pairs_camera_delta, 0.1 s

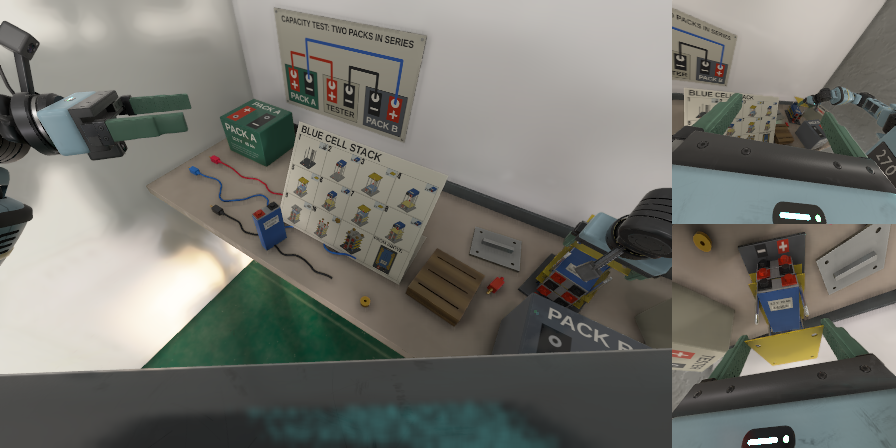R 517 64 549, 39 31 86, -67 -55 50, 98. L -208 -148 368, 93 -22 28, 36 53 -77, 110. Base. Camera 636, 0 -66 -75

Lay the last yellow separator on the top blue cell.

R: position x=+3 y=+3 z=+2 rotation rx=+1.0 ry=+0.8 rz=+3.2 grip=-5 | base forward=+0 left=+0 turn_left=+0.0
